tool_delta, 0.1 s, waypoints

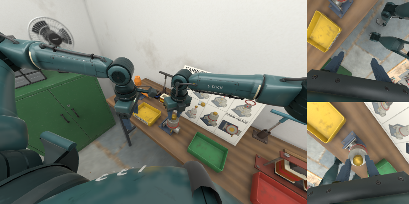R 104 400 330, 0 100 0, 95 0 33, 38. L -87 338 266, 1 100 0, -19 0 -98, 74. Base. Camera 524, 0 68 74, 100 0 0

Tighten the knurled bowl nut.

R500500500500500501501 L500500500500500502500 B500500500
